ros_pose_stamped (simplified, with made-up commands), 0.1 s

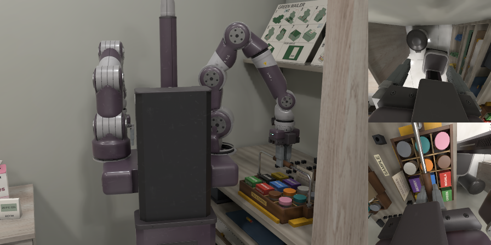R -16 -404 153, -1 0 -100, -20 98 1, 17. L 430 162 133, 0 0 -100, 0 -100 0, 94. Base. Camera -1274 142 605, 96 -15 -22, -16 -99 -1
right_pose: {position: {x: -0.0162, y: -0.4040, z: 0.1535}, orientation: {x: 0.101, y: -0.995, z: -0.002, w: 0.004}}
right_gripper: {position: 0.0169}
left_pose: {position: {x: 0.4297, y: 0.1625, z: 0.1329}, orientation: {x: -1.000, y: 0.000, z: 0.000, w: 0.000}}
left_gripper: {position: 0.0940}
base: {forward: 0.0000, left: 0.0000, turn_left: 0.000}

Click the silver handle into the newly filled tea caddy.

right_pose: {position: {x: -0.0164, y: -0.4038, z: 0.1463}, orientation: {x: 0.101, y: -0.995, z: -0.002, w: 0.004}}
right_gripper: {position: 0.0002}
left_pose: {position: {x: 0.4298, y: 0.1624, z: 0.1328}, orientation: {x: -1.000, y: 0.000, z: 0.001, w: 0.000}}
base: {forward: 0.0000, left: 0.0001, turn_left: 0.000}
